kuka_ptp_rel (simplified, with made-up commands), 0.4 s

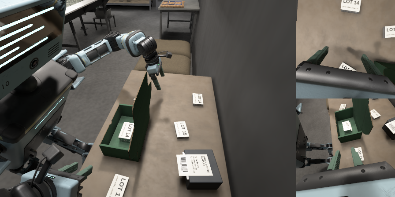R joints 150 68 -91 117 -45 70 -39, 434 -191 213, 1 69 -72, 100 -1 1, 33. L joints 140 60 -90 103 85 -90 39, 574 352 129, 32 6 -95, -4 -100 -8, 103. Torso joints 274. Base. Camera 657 -321 625, -17 71 -68, 98 20 -3

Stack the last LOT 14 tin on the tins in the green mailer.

R: PTP_REL {A1 -0.13, A2 0.01, A3 -0.10, A4 0.10, A5 -0.10, A6 -0.15, A7 -0.04}
L: PTP_REL {A1 -3.65, A2 -10.07, A3 -1.66, A4 -21.19, A5 -1.85, A6 9.16, A7 -7.67}
SET_torso({t1 1.3})
